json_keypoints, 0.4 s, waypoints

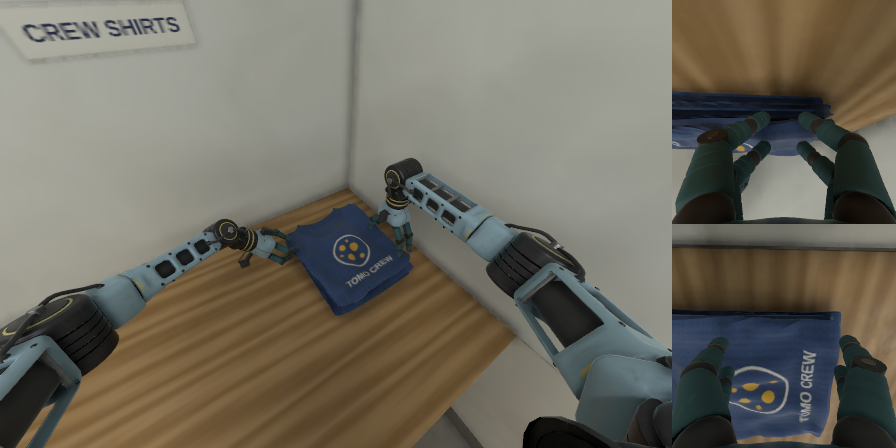R 589 -239 114, 0 0 -100, -89 -45 0, 112, tips 18 -66 131, 19 66 132, -19 66 131, -19 -66 131. L 627 69 67, 30 -64 -71, 90 44 -2, 29, tips 19 22 131, 19 -22 131, -19 -23 131, -19 22 131. Base. Camera 135 -12 658, 69 -10 -71, -14 -99 0
{"right": {"points": [588.9, -239.1, 234.3, 648.3, -209.7, 114.6, 530.6, -268.6, 114.0], "thumb": [18.4, -65.9, 131.0], "index": [18.6, 66.2, 131.6], "middle": [-18.6, 65.8, 130.9], "ring": [-18.6, -65.9, 130.9]}, "left": {"points": [590.6, 146.2, 151.6, 648.3, 80.0, 66.3, 604.7, 58.7, 67.1], "thumb": [18.5, 22.5, 131.3], "index": [18.6, -22.3, 131.0], "middle": [-18.6, -22.8, 131.4], "ring": [-18.6, 22.4, 131.2]}, "base": [0.0, 0.0, 0.000]}

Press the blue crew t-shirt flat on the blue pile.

{"right": {"points": [587.5, -240.1, 233.5, 648.4, -210.1, 114.6, 530.6, -269.0, 112.4], "thumb": [18.8, -65.6, 132.0], "index": [18.6, 66.1, 131.6], "middle": [-18.6, 65.5, 131.5], "ring": [-18.6, -65.8, 131.5]}, "left": {"points": [596.4, 133.7, 152.2, 653.9, 68.4, 66.1, 610.8, 47.2, 66.9], "thumb": [18.5, 22.1, 131.3], "index": [18.6, -22.5, 131.2], "middle": [-18.6, -22.7, 131.4], "ring": [-18.6, 22.8, 131.3]}, "base": [0.2, -0.1, -0.001]}
